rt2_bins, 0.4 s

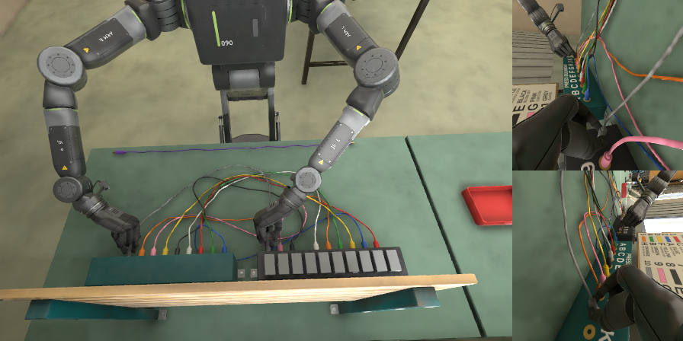R 638 -345 62, 72 2 -69, -1 100 1, 2, tips 15 34 125, 16 57 126, 7 45 62, -10 43 56, -22 42 51. L 641 51 60, 72 -4 -70, 4 100 -2, 1, tips 15 -36 125, 16 -58 125, 7 -45 63, -10 -43 56, -22 -42 51. Base. Camera 832 32 809, -50 -1 -87, 4 100 -3

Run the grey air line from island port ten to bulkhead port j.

0 128 128 128 128 128 128 255 128 128 128 128 128 128 128 128 128 128 128 128 128 128 128 124 128 128 128 128 128 253 128 132 130 127 125 130 128 128 128 128 128 128 128 128 128 128 128 128
